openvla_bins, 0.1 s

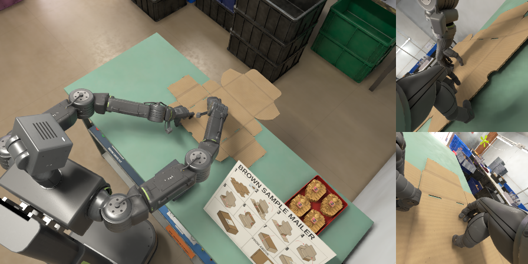R 57 -105 1507, -3 40 92, -6 -92 39, 37, tips 9 16 104, 18 66 105, 3 65 105, -10 66 102, -23 68 91. L -60 -48 1467, 12 39 91, -86 50 -10, 24, tips 15 -15 90, 13 -66 92, 5 -36 63, -8 -34 56, -18 -33 50. Base. Camera 2084, 4 -48 -88

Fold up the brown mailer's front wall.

128 128 128 128 128 128 172 128 128 128 128 128 128 128 128 128 128 128 128 128 128 128 129 125 124 131 134 126 21 128 128 128 128 128 128 128 128 128 128 128 128 128 128 128 128 128 128
